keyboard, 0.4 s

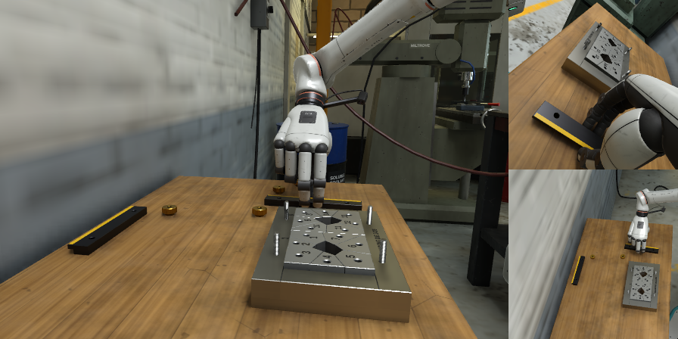R 124 222 792, 0 100 1, -23 1 -97, 28, tips 22 42 176, 33 91 178, 9 91 178, -14 57 91, -30 56 82. Base. Camera 243, 0 20 98, 100 -1 0

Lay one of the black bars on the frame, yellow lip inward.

> r10 x16 thumb 0 4 -2 index -1 -3 -1 middle 0 -2 -1 ring 0 1 -5 little 0 2 -4
